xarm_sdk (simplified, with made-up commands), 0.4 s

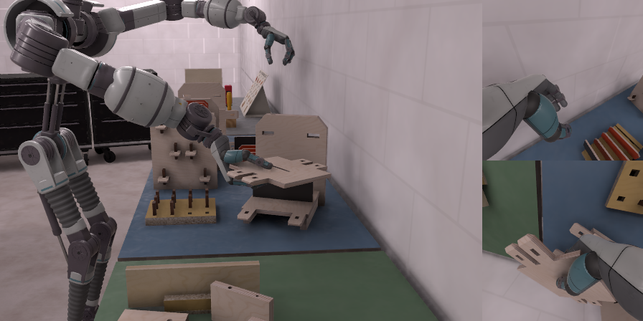R 843 -551 178, 98 -19 -3, -2 3 -100, 7, tips 21 44 153, 33 70 154, 8 72 154. L 812 356 415, -1 -47 -88, -100 2 -1, 42, tips 21 -27 153, 34 -89 154, 9 -89 154. Base. Camera 960 -1846 565, -14 95 -26, 99 14 -1
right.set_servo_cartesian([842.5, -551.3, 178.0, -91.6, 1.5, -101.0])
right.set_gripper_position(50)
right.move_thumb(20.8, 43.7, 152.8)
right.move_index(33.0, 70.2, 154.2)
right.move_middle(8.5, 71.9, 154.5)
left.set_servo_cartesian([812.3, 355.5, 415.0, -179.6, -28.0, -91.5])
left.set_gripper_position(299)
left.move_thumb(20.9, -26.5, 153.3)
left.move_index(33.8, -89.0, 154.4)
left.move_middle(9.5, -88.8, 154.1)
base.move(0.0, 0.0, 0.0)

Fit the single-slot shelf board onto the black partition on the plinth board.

right.set_servo_cartesian([842.9, -535.3, 156.8, -89.5, -0.3, -99.5])
right.set_gripper_position(0)
right.move_thumb(24.5, 64.2, 145.6)
right.move_index(31.7, 60.5, 150.8)
right.move_middle(7.6, 58.9, 148.5)
left.set_servo_cartesian([811.6, 355.9, 415.6, -179.6, -28.1, -91.5])
left.set_gripper_position(301)
left.move_thumb(21.1, -26.6, 153.3)
left.move_middle(9.7, -88.6, 154.8)
base.move(0.0, -0.2, 0.0)
